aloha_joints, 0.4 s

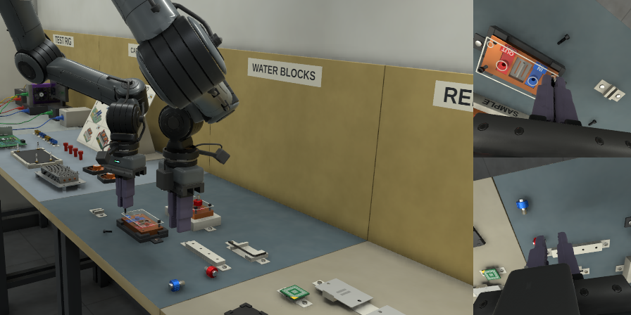R joints 8 48 -50 112 -72 -52 -54, 246 -236 112, -1 0 -100, 0 100 0, 18. L joints 21 20 -67 90 -70 -61 154, 269 57 66, 0 0 -100, -35 94 0, 6. Torso joints 646. Base. Camera -278 -1084 505, 59 76 -25, 79 -61 3
[0.369, 0.357, -1.170, 1.563, -1.228, -1.063, 2.682, 0.07, 0.142, 0.840, -0.878, 1.949, -1.251, -0.908, -0.948, 0.19, 0.646, 0.000, 0.000, 0.000]

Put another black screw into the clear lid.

[0.370, 0.359, -1.192, 1.537, -1.162, -1.051, 2.632, 0.00, 0.142, 0.841, -0.878, 1.949, -1.251, -0.908, -0.948, 0.19, 0.646, 0.000, 0.000, 0.000]
